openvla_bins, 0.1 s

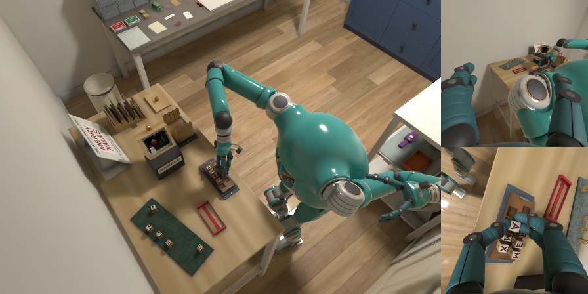R 22 100 1331, 5 88 48, -48 44 -76, 8, tips 0 -14 145, 12 9 145, -12 14 147. L 508 161 992, -99 8 9, -2 -83 56, 126, tips 0 75 145, 12 -74 147, -12 -74 147. Base. Camera 1245, -3 -55 -84

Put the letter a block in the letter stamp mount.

128 129 129 129 128 127 0 128 128 128 128 128 128 128 128 128 128 128 128 128 128 128 255 128 128 128 128 128 128 128 128 128 128 128 128
